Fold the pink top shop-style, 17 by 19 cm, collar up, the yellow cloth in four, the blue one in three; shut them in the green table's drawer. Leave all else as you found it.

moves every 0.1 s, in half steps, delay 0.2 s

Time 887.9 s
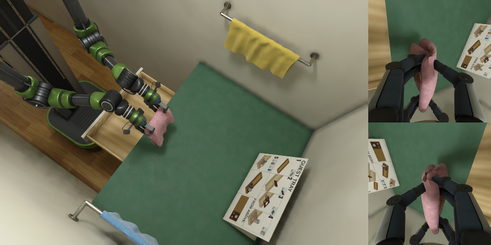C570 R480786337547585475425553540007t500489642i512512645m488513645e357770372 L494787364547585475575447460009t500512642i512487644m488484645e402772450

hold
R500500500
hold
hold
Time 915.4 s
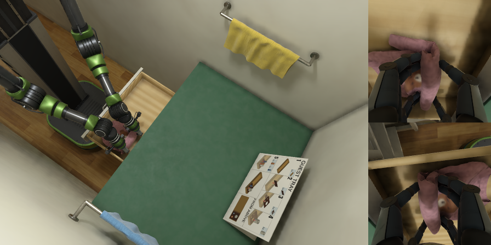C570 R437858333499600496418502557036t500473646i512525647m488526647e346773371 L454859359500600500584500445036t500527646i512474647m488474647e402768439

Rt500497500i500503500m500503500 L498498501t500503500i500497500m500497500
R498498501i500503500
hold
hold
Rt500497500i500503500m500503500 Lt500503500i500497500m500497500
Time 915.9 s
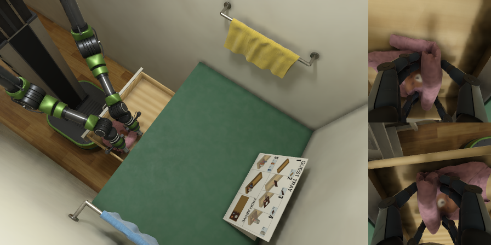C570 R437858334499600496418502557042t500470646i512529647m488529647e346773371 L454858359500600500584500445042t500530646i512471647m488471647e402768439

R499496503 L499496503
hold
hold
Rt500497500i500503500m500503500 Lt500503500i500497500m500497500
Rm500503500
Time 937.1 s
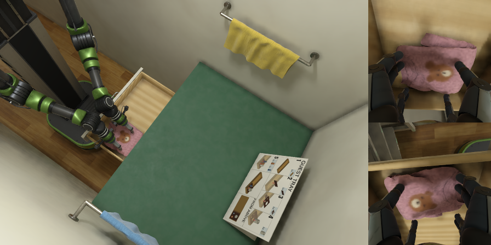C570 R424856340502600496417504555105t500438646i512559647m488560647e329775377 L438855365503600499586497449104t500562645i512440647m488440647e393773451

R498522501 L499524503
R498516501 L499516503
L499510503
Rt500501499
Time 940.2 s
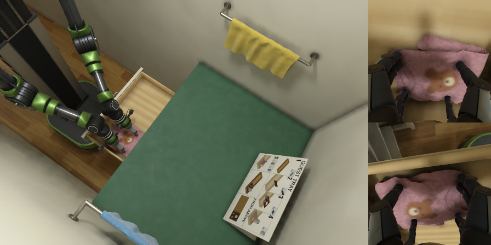C570 R428863339503600496420505559110t500436646i512562647m488563646e336775375 L444863364504600498583496445110t500564645i512437647m488437646e396772446

hold
hold
Rt500499500
R500500500
hold
R501500502
R501500502t500500501
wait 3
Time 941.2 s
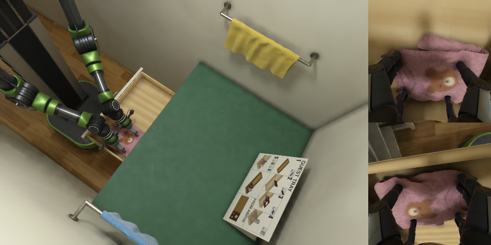C570 R429863339503600496420505559111t500435646i512562647m488563646e336775374 L444863363504600498583496444110t500564645i512437647m488437646e396771446

R496500502500502500500t500502500i500499499m500498500 L497500503m500501500
R493500503500504500500t500507501i500495500m500493501 L493500505500502500500t500493501i500505501m500506501
R490502506t500518502i500487502m500485502 L490500506500504500500t500483502i500512502m500513502
R488502507500506500500t500529501i500479502m500477502 L489500505500506500500t500472501i500521502m500521502
R488502507t500529499i500479501m500478500 L489500505500506500500t500471499i500522500m500522500
R487502505499506503500i500483499m500484499 L488500507500506500500t500476497i500519498m500519498
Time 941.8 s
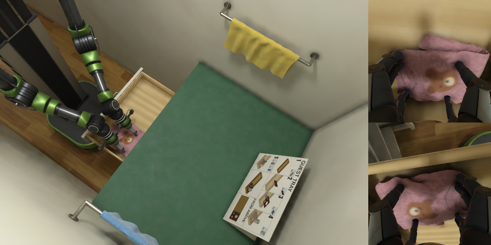C570 R428863339504600496421505561100t500441647i512558647m488557647e335775375 L444863364504600498582495443100t500559646i512441647m488443647e396772447

R487502505501506502500t500515496i500484497m500485497 L488502507500506500500t500483496i500517497m500517497
R487502505501506502500t500511496i500487496m500487497 L488502507t500488496i500513497m500513497
R487500505500506500500t500501499i500497499m500497499 L489500505500506500500t500500499i500503499m500503499
R488500507500508500500t500496501m500502500 L489498505500506500500t500505501m500498500
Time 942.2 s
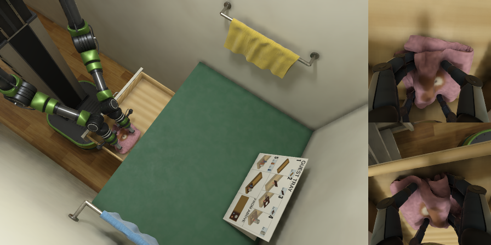C570 R426863340503600496423505563050t500468645i512536647m488534647e334775375 L442863365504600498580495441047t500530645i512465647m488466646e395772449

R488500507500508500500t500483502i500514501m500515501 L489498505500506500500t500519503i500486502m500485502
R487500505500508500500t500493502i500504501m500506501 L490498506500506500500t500509502i500495501m500494501
R489500505500506500500t500486501i500510501m500511501 L490500506498508501500t500515502i500490501m500489501
R489500505500506500500t500493500i500503500m500503500 L490500506498508501500t500508501i500497500m500497500
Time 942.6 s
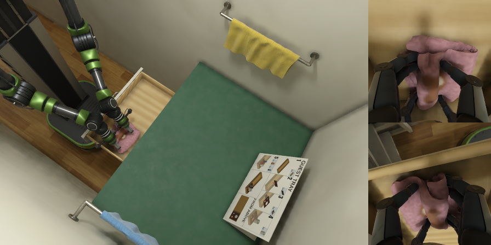C570 R425863341503600496425505566050t500466645i512534646m488533646e332775376 L440863365504600497578495438048t500532644i512467646m488468646e394773450

R490500506498508501500t500485499i500510500m500510500 L490500506500508500500t500514500i500492500m500492500
R491498506497508499500t500488499 L491498504499508498500t500511499
R493498505t500490499
hold
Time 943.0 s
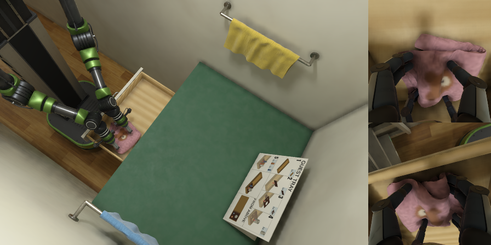C570 R423863342503600496428505569071t500453646i512542647m488542647e331775376 L439863366504600497576495435070t500546646i512459647m488459647e393773453

Rt500499500i500500499m500499500 Lt500498500i500503500m500503500
Rt500507501i500496500m500495500 Lt500489500i500508499m500508499
Rt500514501i500492500m500491500 L499500503t500482500i500513499m500513499
Rt500518500i500489499m500489499 Lt500482499i500513499m500513499
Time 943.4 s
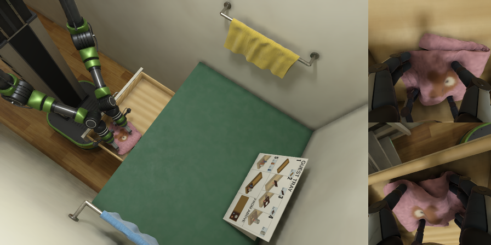C570 R422863342504600495430506571086t500444645i512547647m488547647e330775377 L438863366505600496574494433081t500553645i512455647m488455647e392773453

Rt500513499i500491499 Li500510499m500510499
Rt500508499i500492499m500493499 Lt500493499i500508500m500508500
Rt500505500i500494500m500494500 Lt500496500i500506500m500506500
Rt500503500 L496500502t500498500
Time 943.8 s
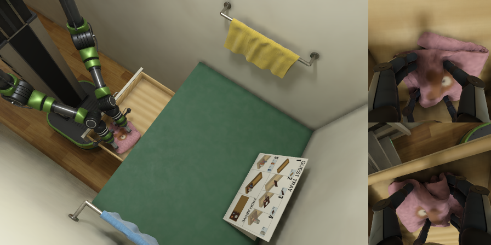C570 R422863342504600495430506571060t500460645i512538646m488537646e330775377 L438863366505600496574494433049t500535645i512469646m488469645e392773454

hold
Ri500498500m500497500 Lm500502501
Lt500500501m500501501
Li500500501
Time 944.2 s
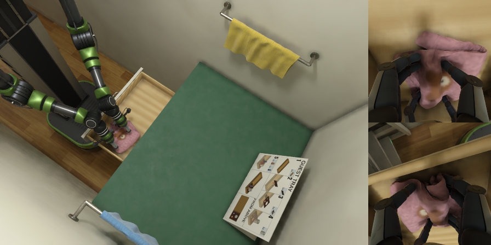C570 R422863342504600495430506571051t500464645i512532646m488532646e330775377 L438863366505600496574494433040t500532645i512475646m488474645e392773454

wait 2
Li500501500
Ri500500501m500500501
Rt500500501
hold
Ri500499500
Rt500501500
hold
L501496502
L501494502
Rm500499500 L499490503
L498488501
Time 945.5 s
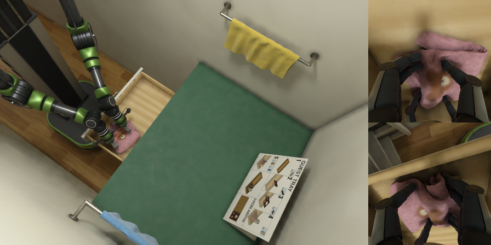C570 R422863342504600494430506571050t500464646i512531647m488531647e330775377 L438863366505600496574494433040t500532646i512475646m488475646e392773454

L498484501
Ri500499500 L498482501
L498484501t500506500i500488500m500488500
L500486500500498500500t500502500i500492500m500492500
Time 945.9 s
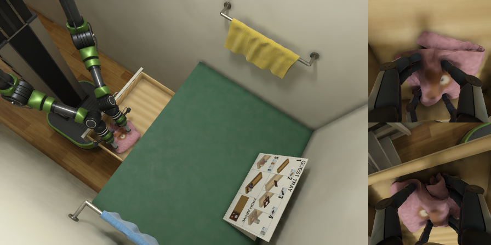C570 R422863342504600494430506571050t500464646i512531647m488531647e330775377 L438861366505600496574494433040t500532646i512475646m488475646e392774454

L500490500501496502500t500510500i500485500m500485500
L500492500501492502500t500502500i500495500m500495500
L501494497501490502500t500510500i500489500m500489500
L502494495501490502500t500504500i500496500m500496500
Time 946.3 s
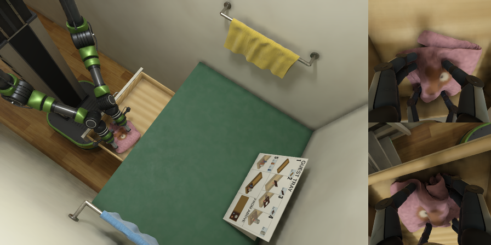C570 R422863342504600494430506571050t500464646i512530647m488530647e330775377 L438859366504600497575494434053t500536646i512466647m488466647e392774455

L501496493503490501500t500511500i500488500m500488500
L502496495503492501500t500504500i500496500m500496500
L500498496500494500500t500511500i500489500m500489500
L499498498500496500500t500516500i500484500m500484500
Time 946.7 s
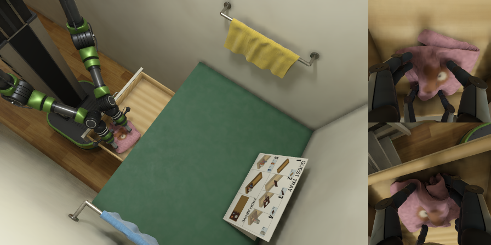C570 R422863342504600494430506571050t500464646i512530647m488530647e330775377 L438858366503600498578496438070t500544646i512457647m488457647e392773453

Lt500516500i500484500m500484500
L500498500500498500500
hold
hold
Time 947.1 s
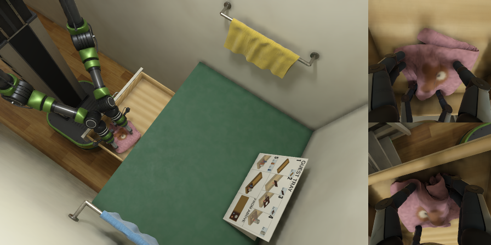C570 R422863342504600495430506571050t500464646i512530647m488530647e330775377 L438858365503600498580496440096t500557646i512444647m488444647e393773452

L499500503
L499504503
L499508503
L498512501
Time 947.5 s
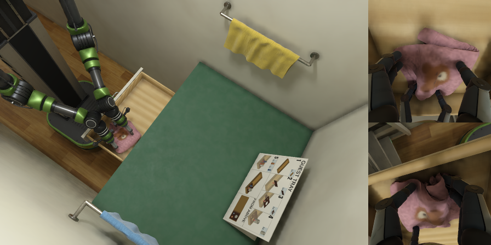C570 R422863342504600495430506571050t500464646i512530647m488530647e330775377 L438858365503600498580496441110t500564646i512437647m488437647e393773452

L500516500
L500518500
L498518501
L499516503
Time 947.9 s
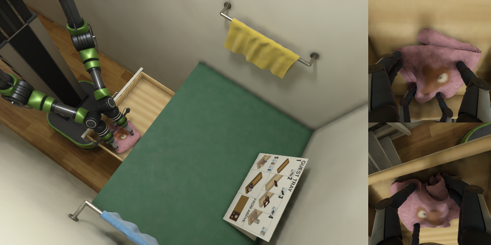C570 R422863342504600494430506571050t500464646i512530647m488530647e330775377 L438860365503600498580496441110t500564646i512437647m488437647e393773451

L499512503
L499510503
hold
hold
